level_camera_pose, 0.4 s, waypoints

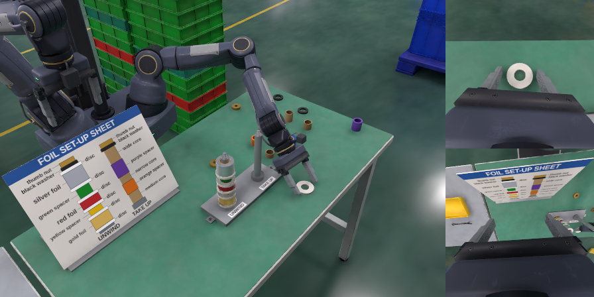R -370 485 750, 0 100 0, 68 0 73, 110. L 229 883 869, 45 70 -55, -77 0 -64, 74. Base. Camera 1699, -3 64 77, 100 4 0
R408621437500600500568500573110 L557721467545570445423500436074 B500500500

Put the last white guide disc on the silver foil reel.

R407621437 L557721467545570445423500436050
